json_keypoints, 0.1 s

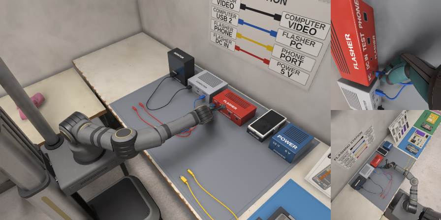R 627 -177 35, 75 65 -12, -3 -15 -99, 0, tips 16 30 105, 13 47 106, 5 38 53. Base. Camera 73 -718 796, 35 62 -70, 81 -57 -11
{"arm": {"points": [537.4, -254.8, 49.2, 627.5, -175.1, 44.5, 627.0, -178.2, 24.7], "thumb": [16.4, 29.9, 104.8], "index": [13.4, 46.6, 105.9], "middle": [5.1, 37.8, 52.8]}, "base": [0.0, 0.0, 0.000]}

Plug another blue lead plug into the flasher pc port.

{"arm": {"points": [540.0, -253.7, 48.7, 629.7, -173.5, 44.2, 629.3, -176.6, 24.5], "thumb": [15.5, 38.6, 102.5], "index": [14.6, 37.0, 102.6], "middle": [5.0, 37.8, 52.8]}, "base": [0.2, 0.0, 0.000]}
